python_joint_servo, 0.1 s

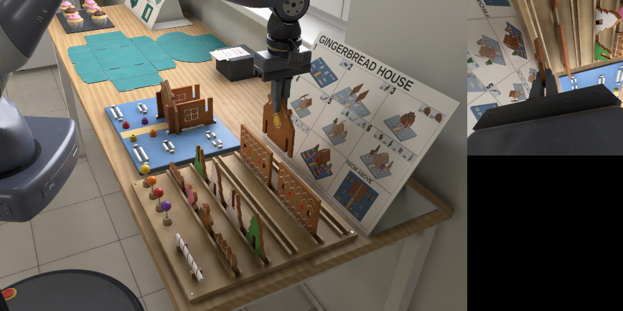R joints -17 53 56 0 70 -103, 615 175 165, 0 1 -100, -86 -51 -1, 7. Torso joints 521. Base. Camera 578 -691 620, -6 82 -57, 100 8 1
arm.servo_j([-0.302, 0.922, 0.984, 0.006, 1.230, -1.806])
arm.gripper.move(0.007)
torso.move(0.521)
base.move(0.000, 0.000, 0.000)

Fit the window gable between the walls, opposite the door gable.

arm.servo_j([-0.343, 0.860, 1.011, 0.005, 1.266, -1.765])
